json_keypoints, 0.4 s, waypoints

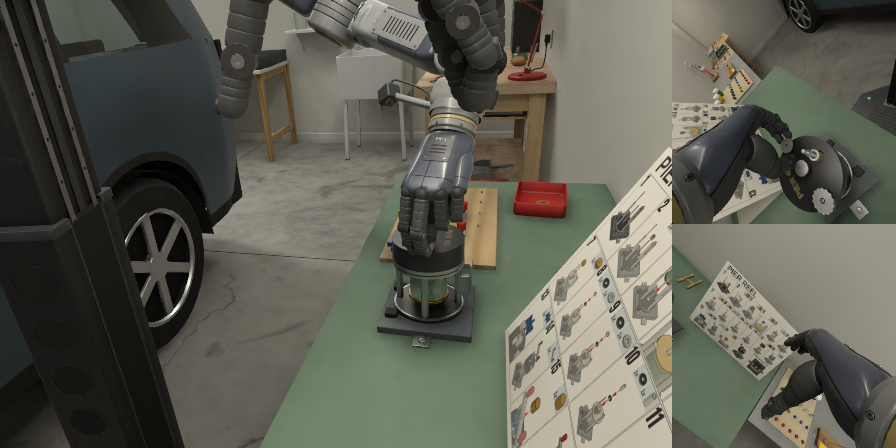R 369 -393 1247, 0 0 -100, 100 0 0, 96, tips 15 -12 123, 21 106 124, 4 106 125, -13 107 122, -28 104 102. L 433 -59 992, 0 1 -100, 44 90 1, 24, tips 15 -27 124, 24 -66 125, 6 -66 125, -10 -43 56, -22 -42 51. Base. Camera 387 -644 1288, -11 90 -42, 99 8 -8
{"right": {"points": [369.4, -393.6, 1367.5, 311.0, -393.2, 1247.6, 427.0, -393.2, 1247.3], "thumb": [14.9, -12.0, 123.1], "index": [21.1, 105.6, 124.2], "middle": [3.9, 106.3, 125.3], "ring": [-12.6, 106.7, 121.6], "little": [-28.2, 104.4, 102.2]}, "left": {"points": [432.7, -60.1, 1111.8, 442.5, -39.6, 992.0, 423.3, -79.0, 991.7], "thumb": [15.3, -27.0, 124.1], "index": [24.3, -65.7, 125.3], "middle": [6.0, -65.9, 125.2], "ring": [-10.2, -42.9, 56.2], "little": [-21.8, -41.6, 51.0]}, "base": [0.0, 0.0, 0.000]}

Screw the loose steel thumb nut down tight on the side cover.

{"right": {"points": [369.1, -392.9, 1367.8, 310.8, -392.7, 1248.0, 426.8, -392.6, 1247.7]}, "left": {"points": [432.2, -60.3, 1112.9, 425.0, -37.3, 993.1, 438.4, -81.3, 992.7], "thumb": [15.5, -26.5, 124.1], "index": [24.2, -66.4, 125.2], "middle": [6.0, -67.9, 125.3], "ring": [-10.7, -42.5, 55.6], "little": [-21.4, -41.6, 50.9]}, "base": [-0.1, 0.0, 0.000]}
